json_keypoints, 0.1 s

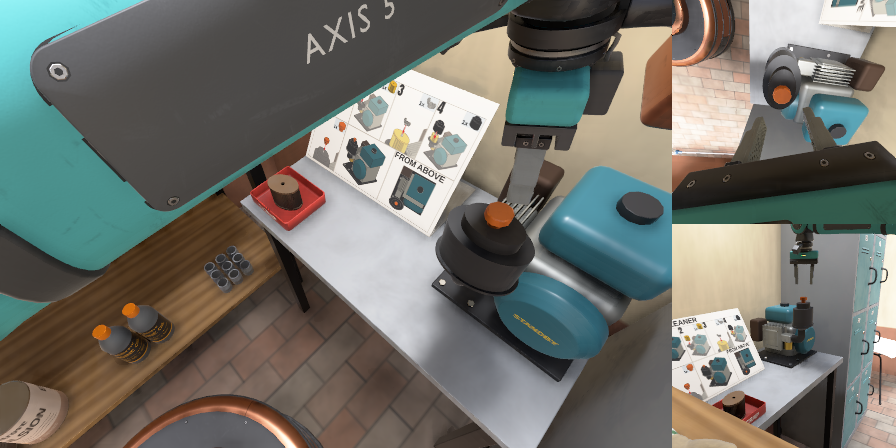R 635 -219 1106, 3 -16 -99, 98 21 0, 51. Camera 336 -225 1363, 44 40 -80, 59 -81 -8
{"arm": {"points": [631.3, -200.0, 1224.0, 600.5, -226.0, 1105.5, 670.0, -211.3, 1105.5]}}

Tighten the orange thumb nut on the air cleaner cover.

{"arm": {"points": [623.0, -186.2, 1264.8, 602.2, -232.3, 1150.3, 668.8, -207.4, 1150.3]}}
